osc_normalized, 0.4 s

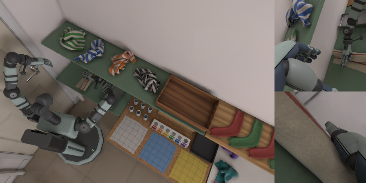R 557 -47 -2, 16 48 -86, 27 82 50, 26, tips 45 87 63, 23 122 80, 4 129 86, -15 122 82. L 347 103 462, 6 5 -100, -66 76 0, 81, tips 13 10 103, 18 -89 104, 3 -90 105, -11 -90 102. Base. Camera -144 -602 1431, 42 3 -91, 19 -98 6

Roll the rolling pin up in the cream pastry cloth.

[0.037, 0.107, 0.003, 0.000, 0.000, 0.000, 0.38, 0.002, 0.005, -0.006, 0.000, 0.000, 0.000, 0.000, 0.000, 0.000, 0.000, 0.000, 0.000, 0.000, 0.000, 0.000, 0.000, 0.000, 0.000, -1.00, 0.000, 0.000, 0.000, 0.000, 0.000, 0.000, 0.000, 0.000, 0.000, 0.000, 0.000, 0.000, 0.000, 0.000, 0.000]
